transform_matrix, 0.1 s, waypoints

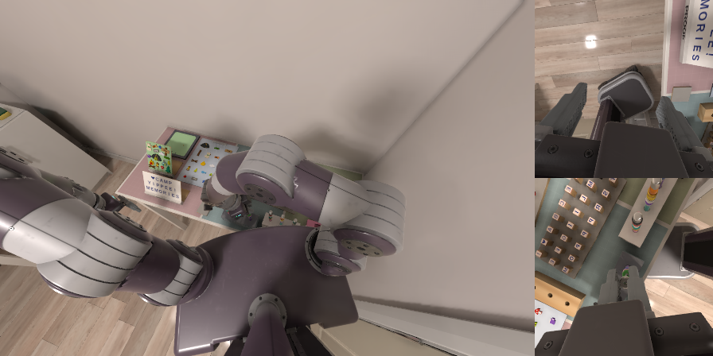R 260 24 182, 7 -35 -94, -98 -18 -1, 14. L 263 446 235, 0 1 -100, 74 -68 0, 94. Base. Camera 7 -8 853, 49 -8 -87, -15 -99 0
right matrix: 0.164 -0.984 0.074 0.260 -0.921 -0.179 -0.346 0.024 0.354 -0.012 -0.935 0.182; gripper: 0.014
left matrix: 0.677 0.736 0.004 0.263 0.736 -0.677 0.007 0.446 0.008 -0.002 -1.000 0.235; gripper: 0.094
base: 0.000 0.000 0.000

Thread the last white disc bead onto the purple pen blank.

right matrix: 0.169 -0.983 0.077 0.260 -0.919 -0.186 -0.347 0.025 0.355 -0.012 -0.935 0.179; gripper: 0.000
left matrix: 0.676 0.737 0.004 0.263 0.736 -0.676 0.006 0.446 0.007 -0.001 -1.000 0.234
base: 0.000 0.000 -0.001
